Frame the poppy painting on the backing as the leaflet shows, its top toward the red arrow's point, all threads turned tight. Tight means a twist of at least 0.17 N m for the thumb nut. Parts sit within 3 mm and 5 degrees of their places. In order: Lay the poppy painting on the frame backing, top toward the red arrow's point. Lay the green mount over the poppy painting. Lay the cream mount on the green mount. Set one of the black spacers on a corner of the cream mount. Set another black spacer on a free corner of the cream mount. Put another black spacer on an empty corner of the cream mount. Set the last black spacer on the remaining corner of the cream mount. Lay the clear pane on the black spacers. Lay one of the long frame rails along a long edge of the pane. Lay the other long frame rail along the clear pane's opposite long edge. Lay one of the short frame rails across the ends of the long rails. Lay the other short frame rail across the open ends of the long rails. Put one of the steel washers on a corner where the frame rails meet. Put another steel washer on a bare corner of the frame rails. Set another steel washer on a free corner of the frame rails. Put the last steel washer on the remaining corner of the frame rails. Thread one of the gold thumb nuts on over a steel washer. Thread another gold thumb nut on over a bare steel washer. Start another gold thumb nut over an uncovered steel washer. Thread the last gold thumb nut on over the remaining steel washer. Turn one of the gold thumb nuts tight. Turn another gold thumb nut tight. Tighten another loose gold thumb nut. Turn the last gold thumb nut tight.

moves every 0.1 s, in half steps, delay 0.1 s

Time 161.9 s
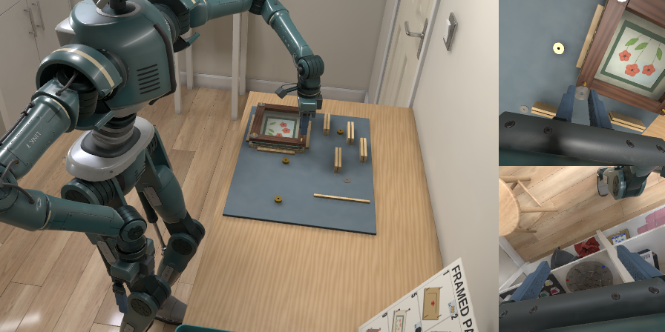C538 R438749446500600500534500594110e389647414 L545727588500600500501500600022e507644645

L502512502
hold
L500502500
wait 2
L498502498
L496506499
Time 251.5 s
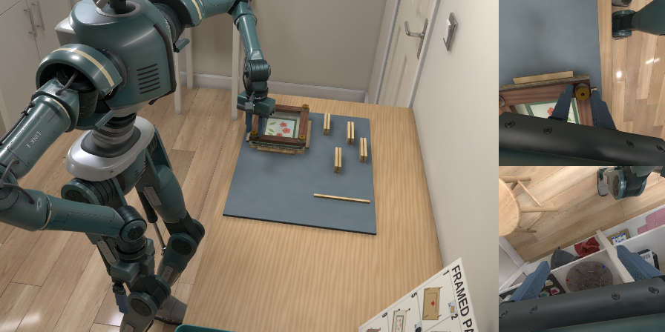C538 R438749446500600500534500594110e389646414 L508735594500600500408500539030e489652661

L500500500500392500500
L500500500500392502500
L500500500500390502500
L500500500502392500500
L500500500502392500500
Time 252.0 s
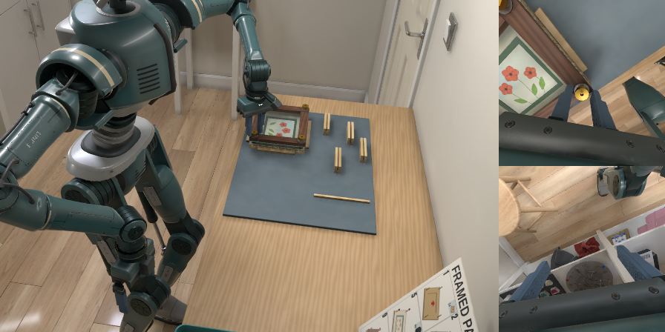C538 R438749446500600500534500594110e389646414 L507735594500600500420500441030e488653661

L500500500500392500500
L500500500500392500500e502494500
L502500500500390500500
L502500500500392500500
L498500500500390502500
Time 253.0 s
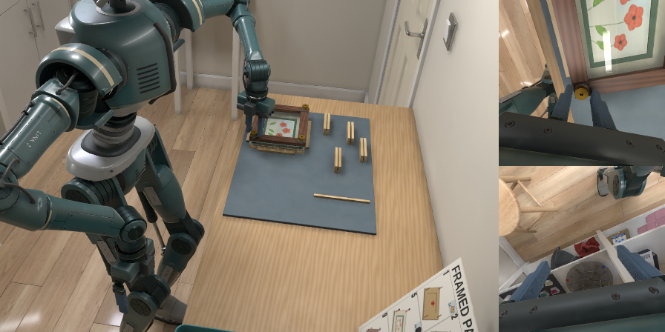C538 R438749446500600500534500594110e390646413 L507735594500600500591500458030e488654661

L500500500500484500500
L500500500500564500500
L502500500500602500500
L502500500500610500500
L502500500500610500500e504492501
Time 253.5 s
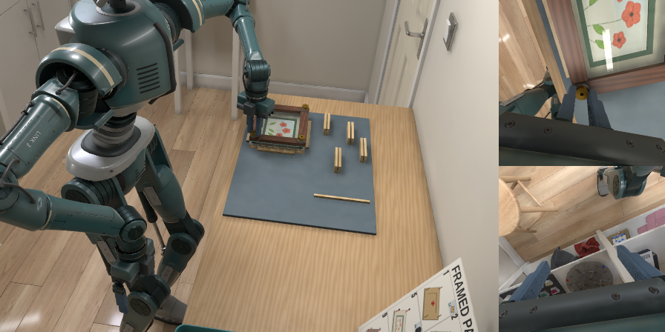C538 R438749446500600500534500594110e390646413 L507735594500600501576500435020e488654661

L502500500498608500490
L502500500498606500500
L502500500500608498500
L502500500498608498500
L502500500498608498500
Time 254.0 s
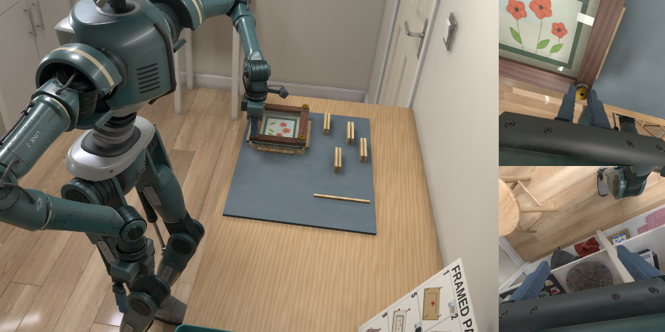C538 R438749446500600500534500594110e390646413 L507735594500600501483501401020e488653661

L502500500500610498500
L502500500500608500500
L502500500500608500500e504492501
L502500500498608500500
L502500500498608500500
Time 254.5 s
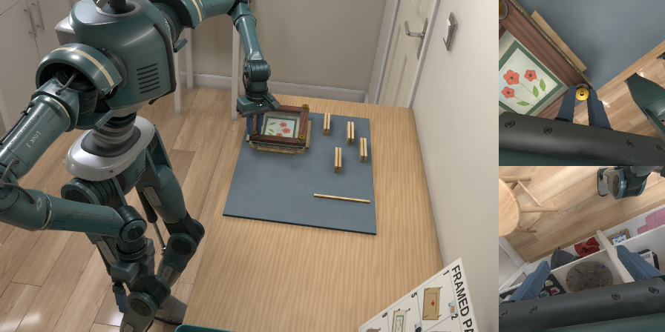C538 R438749446500600500534500594110e390646413 L507735594500600501407500464020e489653661

L502500500500608498500
L502500500500610498500
L502500500500608500500
L502500500498608500500
L502500500498608500500
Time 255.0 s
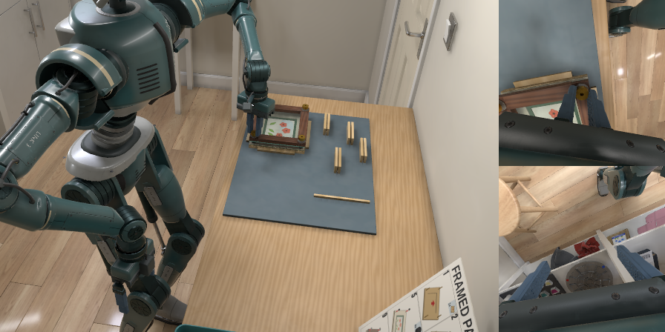C538 R438749446500600500534500594110e389646414 L507735594500600501422500562020e489652661

L500500500500608498500
L500500500500610498500e504492499
L500500500500610500500
L502500500500608500500
L500498500500608500500
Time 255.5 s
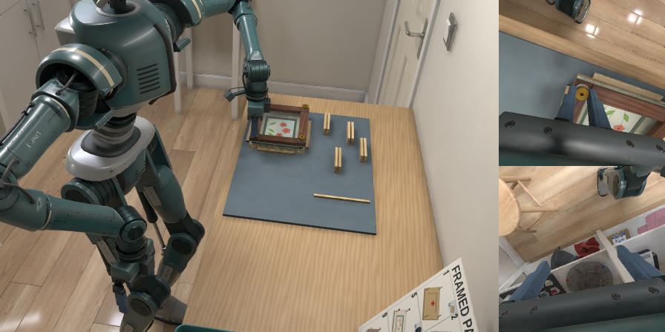C538 R438749446500600500534500594110e389646414 L507736594500600501514499599020e490651660

L500498500500606500500
L500498500500608500500
L502498500498602500500
L502498500500564500500
L502498500500522500500
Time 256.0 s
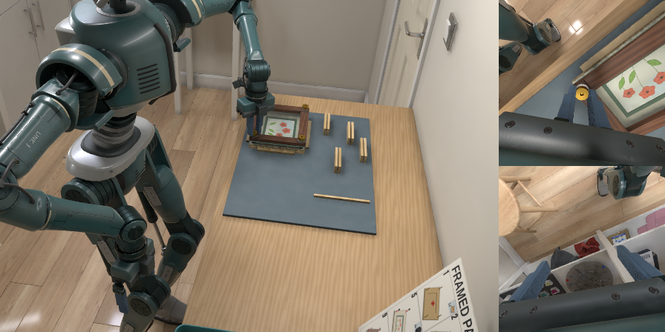C538 R438749446500600500534500594110e389646414 L507736594500600500589500546020e490651660

hold
hold
L500498500500454500510
L500498500500406500500
L500498500500390500500e500496500
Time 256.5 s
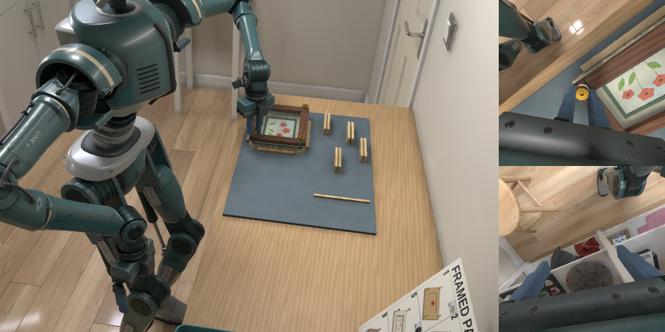C538 R438749446500600500534500594110e389646414 L508735594500600500578500562024e490651660

L500502500500392500500
L500502500500392500500
L498500500500390502500
L500500500500392502500
L500500500500392500500
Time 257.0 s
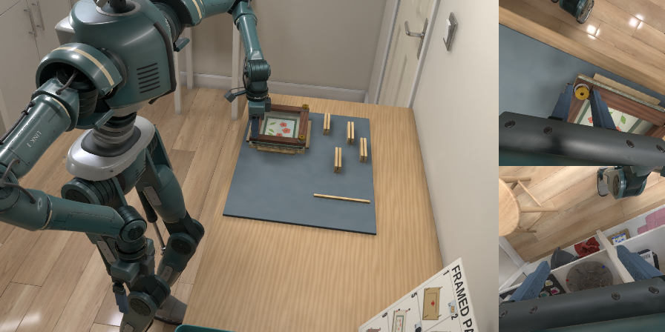C538 R438749446500600500534500594110e390646413 L507735594500600500486500599030e489651661

L500500500500392500500
L500500500500390500500
L500500500502390500500
L500500500500390500500e500500500
L500500500500392500500
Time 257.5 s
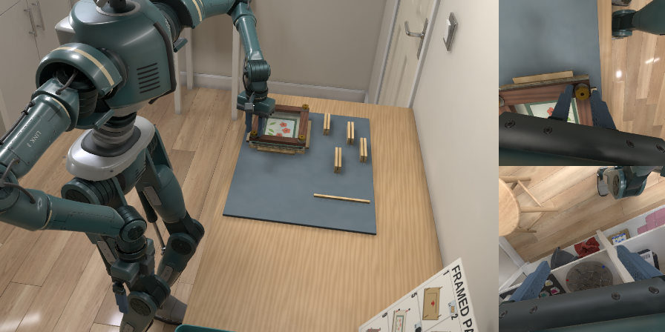C538 R438749446500600500534500594110e390646413 L508735594500600501408500538030e489653661

L500500500500394500500
L498500500500392502500
L500500500500392500500
L500500500500392500500
L500500500500392500500e502496500
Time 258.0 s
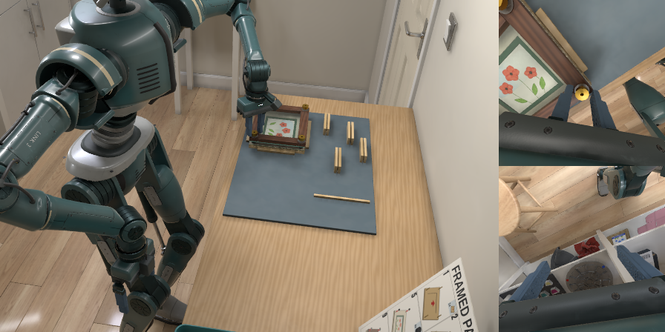C538 R438749446500600500534500594110e390646413 L508735594500600500420501440030e488653661

L500500500500392500500
L500500500500390500500
L498500500500390502500
L500500500500392502500
L500500500502390500500
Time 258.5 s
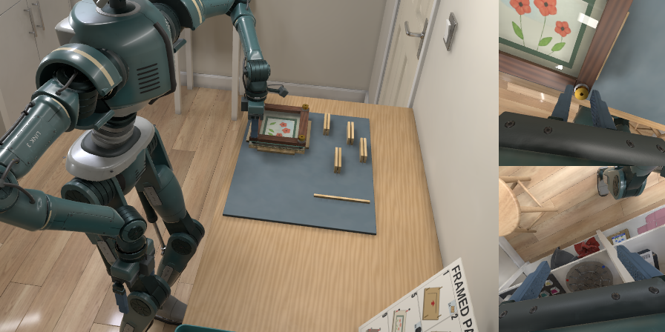C538 R438749446500600500534500594110e390646413 L507735594500600500510500401030e488653661

L502500500502392500500
L500500500500394500500
L500500500500392500500
L500500500500390500500
L500500500500406500480e502496500
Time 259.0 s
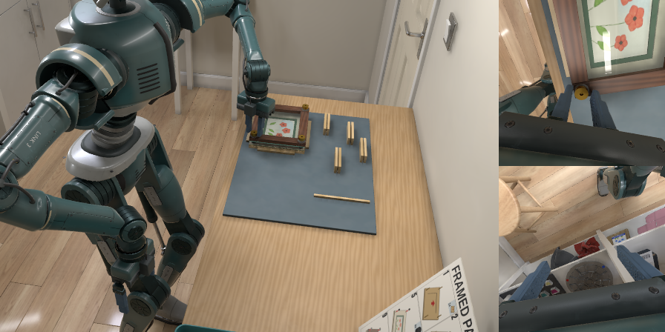C538 R438749446500600500534500594110e390646413 L508735594501600500591500459030e488654661

L500500500500484500500
L500500500500566500500
L500500500500602500500
L502500500500608500500
L502500500500608500500
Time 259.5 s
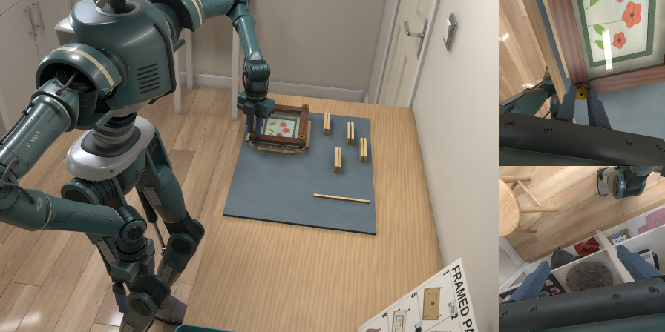C538 R438749446500600500534500594110e390646413 L507735594500600501570500429020e488654661

L502500500500610500500
L502500500500608500500
L502500500498608500500
L502500500498608500500
L502500500500610498500e504492499
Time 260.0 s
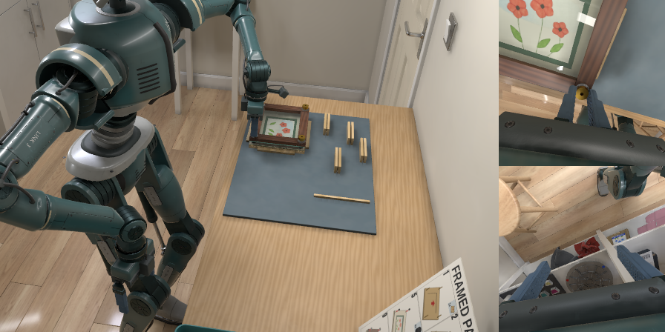C538 R438749446500600500534500594110e390646413 L507735594500600501474500403020e488654661

L502500500498608498500
L502500500498608500500
L502500500500608500500
L502500500500608498500
L502500500498610498500
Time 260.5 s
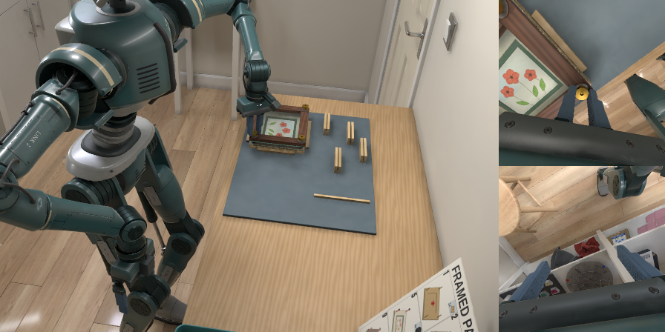C538 R438749446500600500534500594110e390646413 L507735594500600501407500463020e489653661

L502500500500608500500
L502500500500608500500
L502500500500608500500
L502500500500608500500e504492501
L502500500498610500500
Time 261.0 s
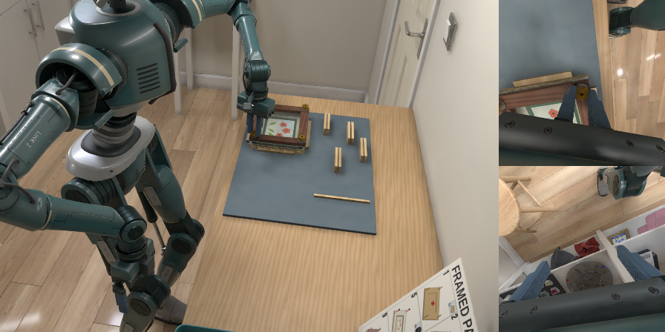C538 R438749446500600500534500594110e390646413 L507736594500600501420500561020e489653661

L502498500498610500500
L500498500500604498500
L500498500500580498500
L500500500500462502500
hold
